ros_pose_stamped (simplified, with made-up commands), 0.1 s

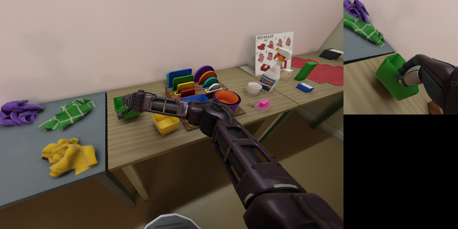R 611 155 99, 28 17 -95, 81 49 33, 0, tips 14 35 105, 18 47 106, 4 45 105, -11 41 102, -24 42 92. Base. Head -6 45. Camera 133 -9 520, 70 -8 -71, -11 -99 0
pose: {position: {x: 0.6115, y: 0.1552, z: 0.0992}, orientation: {x: 0.483, y: 0.860, z: 0.144, w: 0.082}}
gripper: {position: 0.0000}
thumb: {thumb_x: 0.0137, thumb_y: 0.0354, thumb_z: 0.1045}
index: {index_x: 0.0182, index_y: 0.0471, index_z: 0.1059}
middle: {middle_x: 0.0040, middle_y: 0.0448, middle_z: 0.1047}
ring: {ring_x: -0.0106, ring_y: 0.0414, ring_z: 0.1023}
little: {little_x: -0.0235, little_y: 0.0421, little_z: 0.0917}
base: {forward: 0.0000, left: 0.0000, turn_left: 0.000}
head: {pan: -0.107, tilt: 0.785}

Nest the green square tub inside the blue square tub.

pose: {position: {x: 0.6057, y: 0.1101, z: 0.1296}, orientation: {x: 0.487, y: 0.858, z: 0.143, w: 0.082}}
thumb: {thumb_x: 0.0149, thumb_y: 0.0558, thumb_z: 0.0947}
index: {index_x: 0.0169, index_y: 0.0338, index_z: 0.1007}
middle: {middle_x: 0.0041, middle_y: 0.0414, middle_z: 0.1035}
ring: {ring_x: -0.0098, ring_y: 0.0386, ring_z: 0.1005}
little: {little_x: -0.0234, little_y: 0.0420, little_z: 0.0916}
base: {forward: 0.0002, left: -0.0001, turn_left: 0.000}
